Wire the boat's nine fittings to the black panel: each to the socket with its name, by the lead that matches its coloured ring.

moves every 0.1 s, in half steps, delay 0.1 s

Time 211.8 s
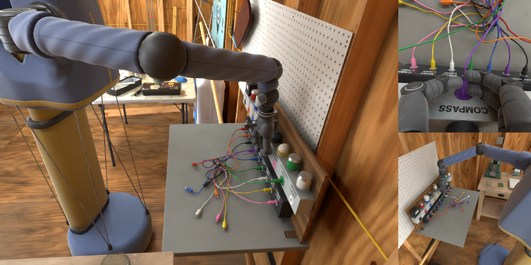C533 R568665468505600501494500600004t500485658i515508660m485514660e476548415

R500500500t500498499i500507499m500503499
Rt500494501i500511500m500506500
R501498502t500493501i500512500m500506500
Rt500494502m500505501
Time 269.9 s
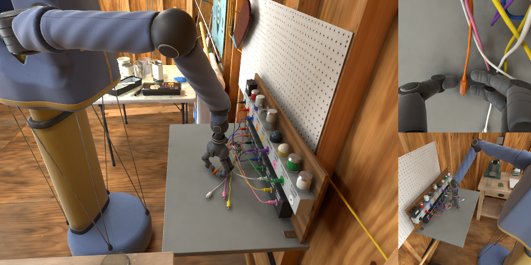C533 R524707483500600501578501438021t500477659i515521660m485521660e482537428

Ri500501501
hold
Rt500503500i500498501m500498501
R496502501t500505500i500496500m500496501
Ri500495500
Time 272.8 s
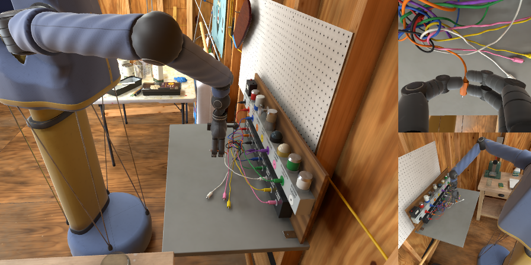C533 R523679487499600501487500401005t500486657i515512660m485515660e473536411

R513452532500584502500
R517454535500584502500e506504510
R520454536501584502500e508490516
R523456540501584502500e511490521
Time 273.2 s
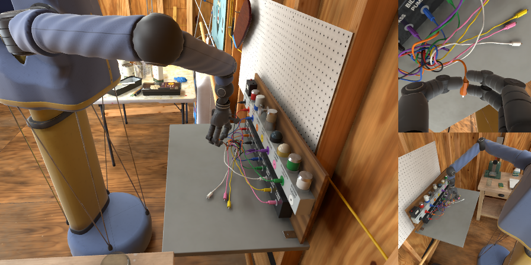C533 R527669494498600502430500429005t500486657i515512660m485515660e473537411

R523460540501584502500
R519470540501584502500
R520474538502584500500
R520484538500584500500
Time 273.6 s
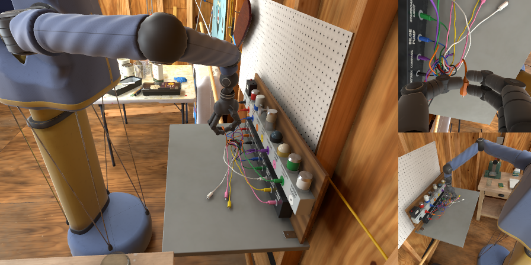C533 R532661502499600504401500485005t500486657i515512660m485515660e475537415

R518498535500584500500e513532522
R519516531502586500500e513532524
R523526526502586500500e515514530
R532524522500584500500e517514531
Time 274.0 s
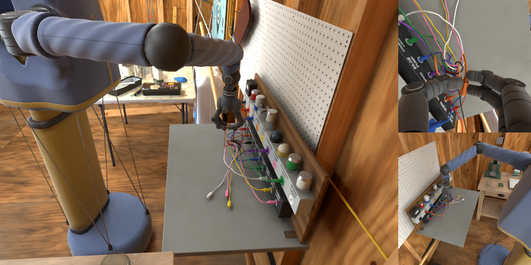C533 R537663509502600504412499548005t500486657i515512660m485515660e478543419

R545512519500584498500
R550508514500582498500
R555500513500578498500
R555498511500566498500
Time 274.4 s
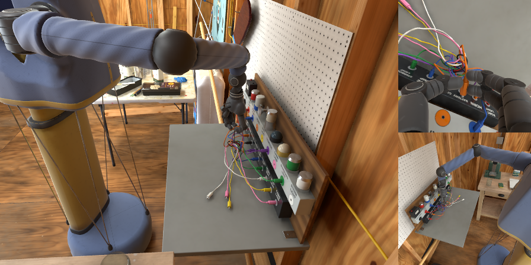C533 R547666512505600503458500591005t500486657i515512660m485515660e482548426

R555500511500548498500
R549502509499528498500
R542502506499512498500t500517490m500484492
R526500504
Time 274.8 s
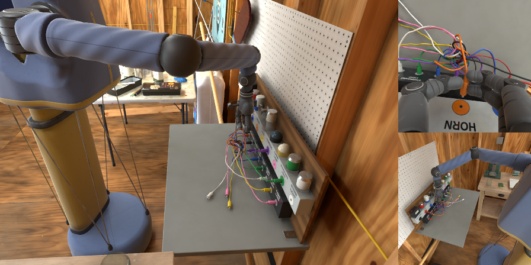C533 R559666514506600501488500599005t500486657i515512660m485515660e485552434

Rt500515491i500487493m500486493
Rt500513493i500489494m500488494
Re506442518
Ri500488494
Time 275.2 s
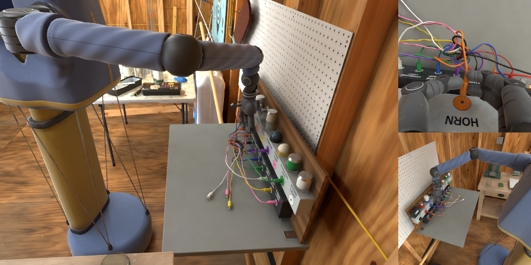C533 R561667514507600501488500599005t500486658i515512660m485515660e485553436

Rt500515491i500487493m500486493
hold
Rt500513492i500488493m500487493
hold
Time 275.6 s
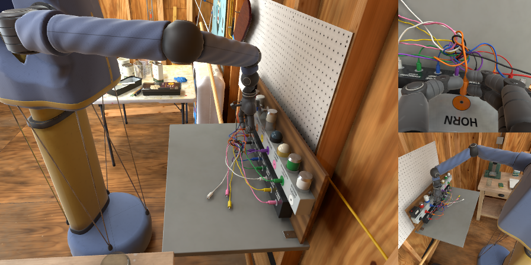C533 R561667514507600501488500599005t500486658i515512660m485515660e486545438

hold
hold
R510494502500498500500
R520494501500496500500
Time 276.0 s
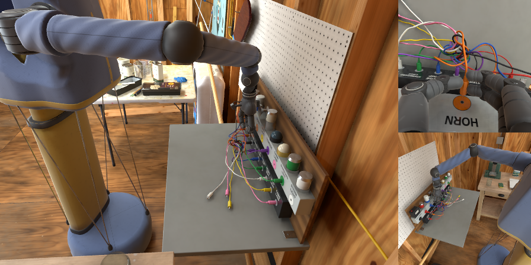C533 R561667514507600501488500599005t500486658i515512660m485515660e486545438

R522494501
R519496505
R519496505
R524494502t500515491i500487492m500486492
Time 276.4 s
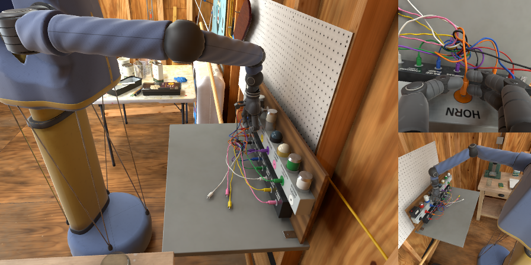C533 R566666514506600501486500599005t500486658i515512660m485515660e487545441

Rt500517489i500485491m500484491
R514496501t500519488i500484491m500482490
hold
hold
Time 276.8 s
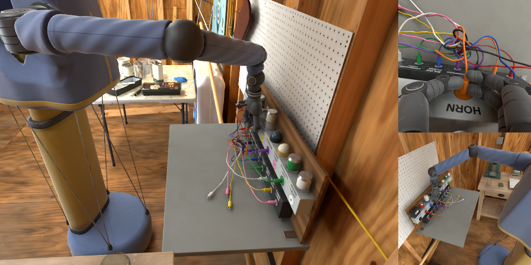C533 R567666514507600501486500599005t500486658i515512660m485515660e487545442

R506498501t500516490i500486492m500484491
R500498502t500507495i500495496m500492495
R500498502t500496500i500505500m500502499
Rt500492501i500508500m500505499
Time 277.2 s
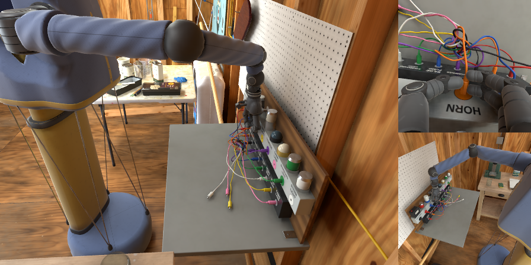C533 R567666514507600501486500599006t500486658i515512660m485515661e487545442

R500496502t500492502i500509501m500505500
Rt500494501m500505500
Rt500498500i500502500m500502500
R496492501
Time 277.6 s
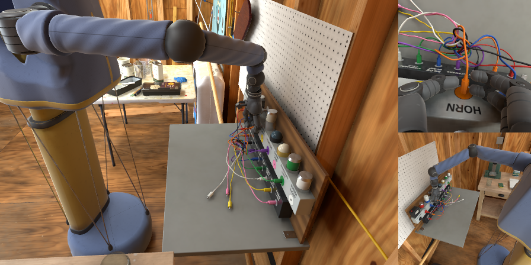C533 R567666514507600501486500599021t500478659i515521660m485521660e487545442

R491476502t500501500i500499500m500499500
R486460497500504502500
R470456472500522502500e487476466
R450464443500540502500e475462439
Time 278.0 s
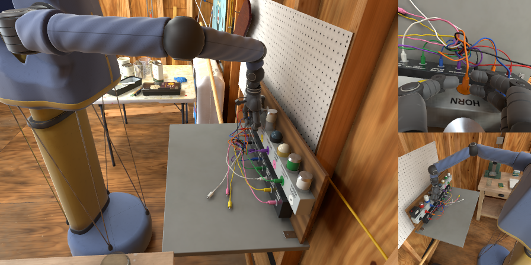C533 R565660512507600501490500600019t500478659i515520660m485520660e487542440

R437478417500556502500e464470416
R434490406501568502500e460476415
R435502402501572502500e458480418
R437508403500574502500t500499500i500501500m500501500e456500418
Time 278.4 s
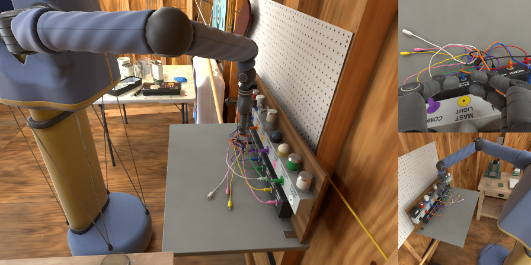C533 R552657494507600499534499594019t500478659i515520660m485520660e479535422

R442520404499576504500e456528418
R448536406501576504500e458542426
R459558412501576502500
R466572418500578502500
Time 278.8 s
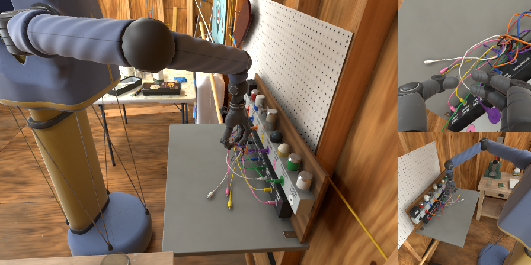C533 R539663472504600496580499560021t500478659i515521660m485521660e469538404

R477584425500576502500
R483590432500572502500e474570469
R485588441500566500500
R488578448500558500500
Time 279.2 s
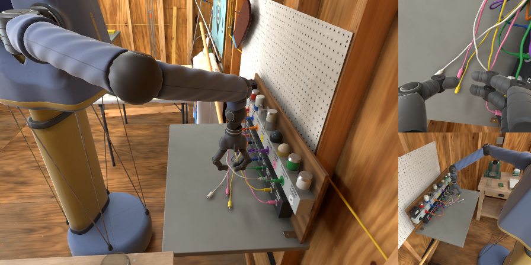C533 R535682455500600496600500507021t500478659i515521660m485521660e462553394

R489560460500544500500
R494536474499528498500
R498516489499514498500
hold
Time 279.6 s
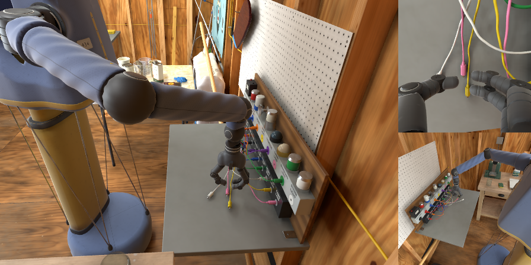C533 R533694447499600495598500478021t500478659i515521660m485521660e457564390

hold
R497496503500498500500
R498496501
hold
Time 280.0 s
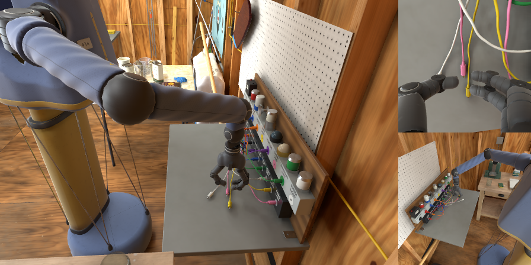C533 R533695447499600496597500478021t500478659i515521660m485521660e457564390

hold
hold
R500506508511498498500
R499514514522496495500e470520470
R499522514529494492500
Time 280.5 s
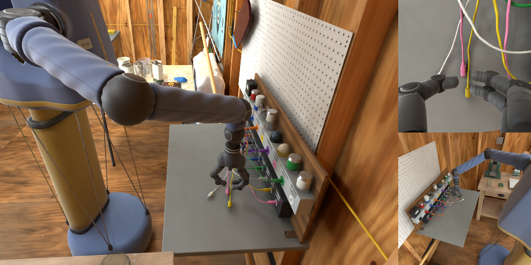C533 R533695448499600499598500478021t500478659i515521660m485521660e456565389

R500526516532492493500
R499528514526494496500
R500524510517496496500
R498524508
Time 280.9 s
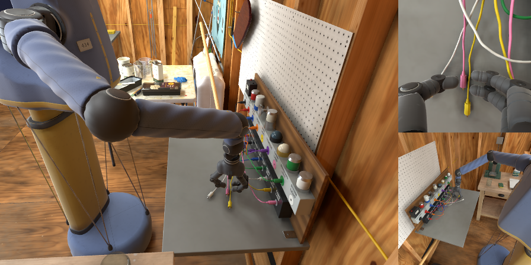C533 R533701451503598519599500483021t500478659i515521660m485521660e448572382

R497520505504500499500
R497512503
hold
hold
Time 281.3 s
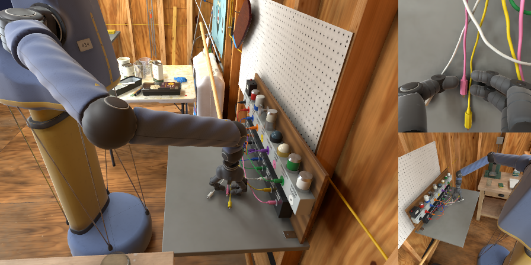C533 R533706452503597523599501484021t500478659i515521660m485521660e446576381

R500496502
hold
hold
R499498504t500505500i500495500m500495500
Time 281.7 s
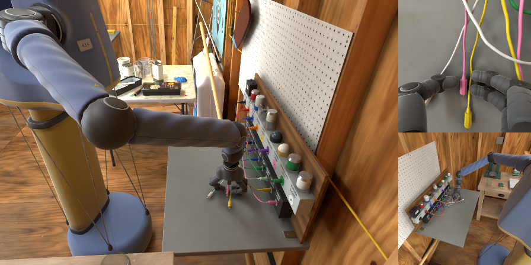C533 R533706452504597523599500484021t500478659i515521660m485521660e446576381

R499500504
Rt500505500i500495500m500495500
Rt500504500i500495500m500495500
Ri500495500m500495500
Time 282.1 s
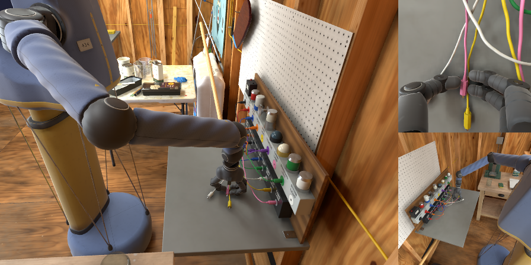C533 R533706452504597523599500484012t500482659i515516660m485517660e446576382

Rt500498500i500495500m500499500
Ri500495500m500501500
Ri500495500
Ri500495500
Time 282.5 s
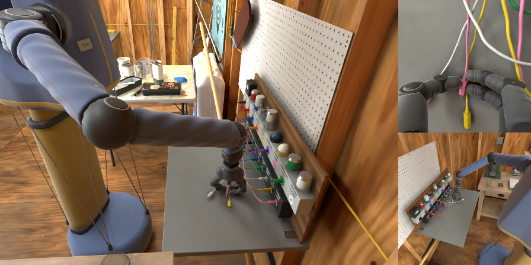C533 R533706452504597523599500484009t500481659i515511660m485515660e446576382

Ri500495500
Ri500495500
Rt500505498i500497498m500497498
Rt500512495i500493495m500491496
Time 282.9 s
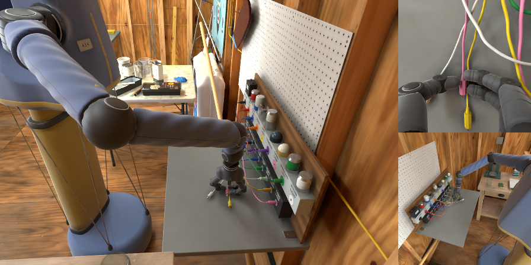C533 R533706452504597523599500484008t500480659i515506661m485516660e446576382

Rt500516491i500489492m500487493
Rt500515492
Rt500515491i500487491m500487493
Rt500516491i500486491m500487493
